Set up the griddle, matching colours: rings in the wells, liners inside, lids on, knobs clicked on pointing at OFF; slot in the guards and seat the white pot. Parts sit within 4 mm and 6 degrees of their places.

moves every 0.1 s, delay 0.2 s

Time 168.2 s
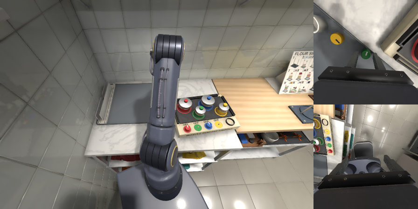C552 R598568250500600500538500407110e563535185 L509676392500600500563500422044e507555344 E568552

hold
L500499499500500500482
hold
hold
L499498499
hold
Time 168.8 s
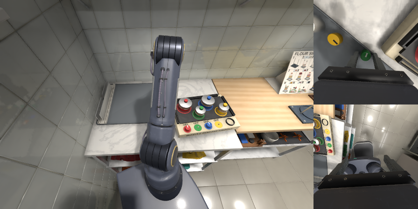C552 R598568250500600500538500407110e563535185 L509678392500600500563500422044e507556345 E568552

hold
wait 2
L500493499500500500490
L500484499
L501471498
L503461495500499500500
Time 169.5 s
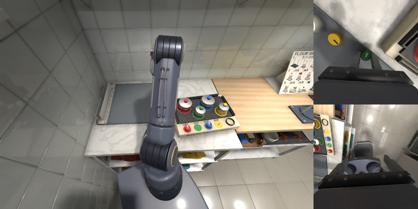C552 R598568250500600500538500407110e563535185 L508677392500600500563500422030e507556345 E568552

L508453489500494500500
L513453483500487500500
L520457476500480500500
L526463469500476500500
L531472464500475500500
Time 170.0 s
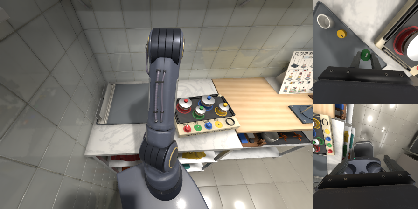C552 R598568250500600500538500407110e563535185 L512658389500600500569500428030e504545332 E568552

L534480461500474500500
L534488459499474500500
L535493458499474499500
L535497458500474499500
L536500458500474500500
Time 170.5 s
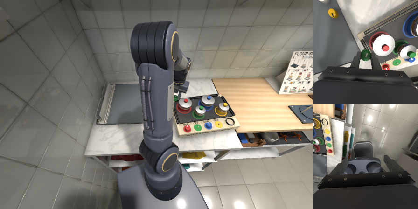C552 R598568250500600500538500407110e563535185 L528645371500600500593500464030e497538318 E568552

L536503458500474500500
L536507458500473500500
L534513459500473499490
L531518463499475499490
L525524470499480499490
